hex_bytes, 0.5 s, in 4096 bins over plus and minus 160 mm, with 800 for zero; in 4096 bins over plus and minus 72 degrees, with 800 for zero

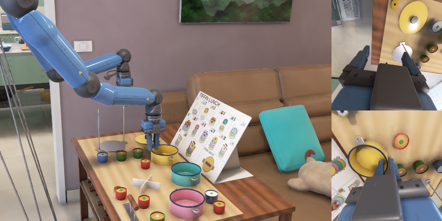R -37 658 1519, 0 100 0, -92 0 -40, 19. L -194 543 1818, 0 100 0, 40 0 -92, 94. Base. Camera 1539, 1 31 95, 100 -3 0

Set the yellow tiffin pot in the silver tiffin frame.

7FC802953800800800CCB800800800800800800000800800800
